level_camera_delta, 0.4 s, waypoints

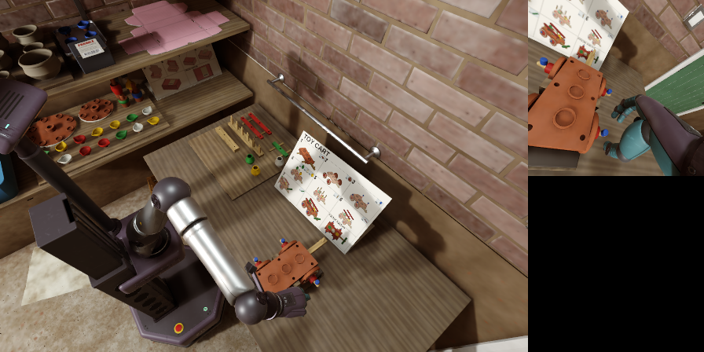R 73 914 182, 2 100 -1, 94 -2 33, 44, tips 15 17 124, 24 77 125, 6 76 125, -10 40 66, -21 40 59. Base. Camera 1865, 0 81 59, 100 1 0

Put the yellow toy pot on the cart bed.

R477474578500498500501t500500500i500501500m500500500r500500500l500499500 B500500500
